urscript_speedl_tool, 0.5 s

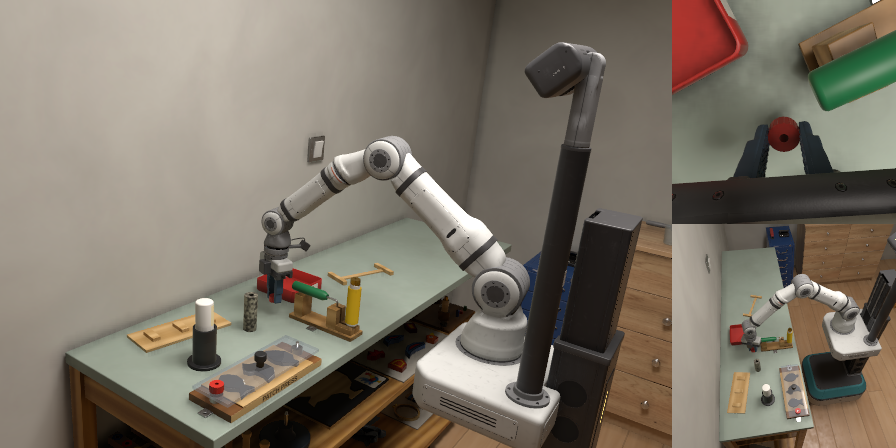R -119 712 1576, 1 100 0, 56 0 -83, 29. Base. Camera 1564, 2 29 96, 100 -8 0

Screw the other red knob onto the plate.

speedl(in_tool([-0.060, 0.205, -0.034, 0.00, 0.00, -1.78]), a=5)
rq_move(197)
set_base([0.000, 0.000, 0.000])
